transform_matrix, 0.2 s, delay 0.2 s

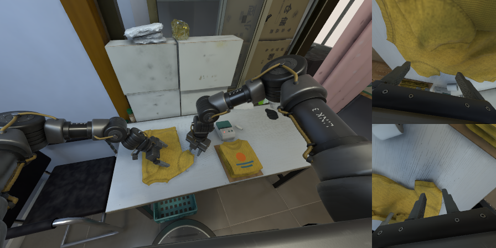R 485 -89 77, 1 10 -99, -66 -75 -9, 39. L 487 65 60, 5 -57 -82, 100 9 0, 110. Base. Camera 131 -8 650, 70 -7 -71, -9 -100 0
right matrix: 0.750 -0.661 0.013 0.485 -0.659 -0.745 0.104 -0.089 -0.059 -0.086 -0.995 0.077; gripper: 0.039
left matrix: -0.078 0.996 0.053 0.487 0.816 0.094 -0.571 0.065 -0.573 -0.001 -0.819 0.060; gripper: 0.110
base: 0.000 0.000 0.000

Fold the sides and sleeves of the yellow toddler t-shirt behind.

right matrix: 0.907 -0.421 0.016 0.482 -0.421 -0.901 0.104 -0.089 -0.029 -0.101 -0.994 0.071
left matrix: -0.078 0.995 0.054 0.488 0.816 0.095 -0.571 0.060 -0.573 0.000 -0.819 0.057
